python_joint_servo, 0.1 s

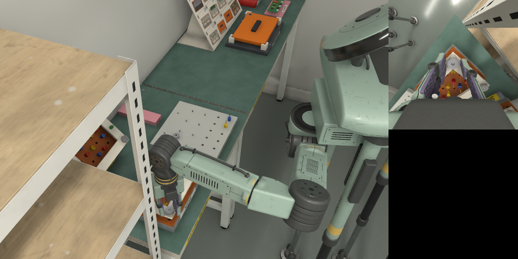R joints -85 110 81 106 -112 -92 -137, 634 216 81, 0 0 -100, 92 40 0, 32. Torso joints 568. Base. Camera 501 899 1094, 6 -71 -71, -100 -8 0
arm.servo_j([-1.475, 1.928, 1.417, 1.853, -1.959, -1.612, -2.397])
arm.gripper.move(0.032)
torso.move(0.568)
base.move(0.000, 0.000, 0.000)

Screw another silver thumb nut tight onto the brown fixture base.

arm.servo_j([-1.482, 1.966, 1.444, 1.853, -1.988, -1.577, -2.773])
arm.gripper.move(0.015)
